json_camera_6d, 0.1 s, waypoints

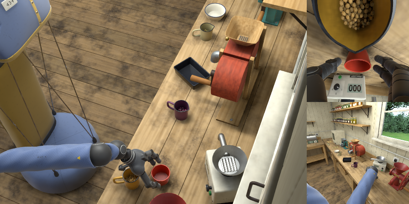R 10 305 1855, 58 45 68, -7 -80 59, 92, tips 0 -58 176, 15 56 178, -15 56 178. Camera 2586, -5 -60 -80
{"arm": {"position": [0.010, 0.305, 1.855], "rotation": [-0.812, 0.391, 0.433, -0.069, -0.801, 0.594], "gripper": 0.092, "thumb": [0.000, -0.058, 0.176], "index": [0.015, 0.056, 0.178], "middle": [-0.015, 0.056, 0.178]}}

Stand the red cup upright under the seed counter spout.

{"arm": {"position": [0.014, 0.308, 1.860], "rotation": [-0.810, 0.391, 0.437, -0.065, -0.800, 0.596], "gripper": 0.086, "thumb": [0.000, -0.053, 0.176], "index": [0.015, 0.051, 0.178], "middle": [-0.015, 0.051, 0.178]}}
